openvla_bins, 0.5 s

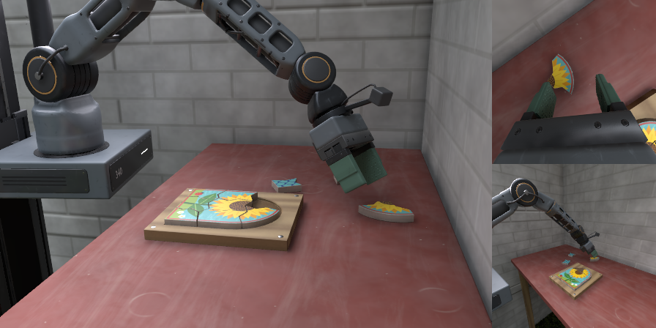R 191 22 770, 42 89 -19, -64 14 -76, 68. Camera 1176, -3 -96 -29

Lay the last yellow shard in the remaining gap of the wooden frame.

155 138 132 151 160 132 184
